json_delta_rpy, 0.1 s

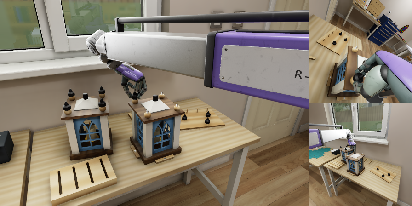R 771 185 231, 0 -1 -100, -37 -93 1, 17, tips 14 30 121, 24 62 123, 6 63 122, -8 29 64, -17 31 58. Base. Camera 84 392 550, 82 -35 -44, -39 -92 1

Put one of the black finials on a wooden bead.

{"arm": {"rotation": {"roll": 0.0, "pitch": 0.1, "yaw": 1.1}, "grip": 0.17, "thumb": {"thumb_x": 0.0, "thumb_y": -6.1, "thumb_z": 2.0}, "index": {"index_x": 1.1, "index_y": 4.0, "index_z": 1.0}, "middle": {"middle_x": 0.0, "middle_y": 4.0, "middle_z": 1.0}, "ring": {"ring_x": 0.5, "ring_y": -0.2, "ring_z": 2.5}}}
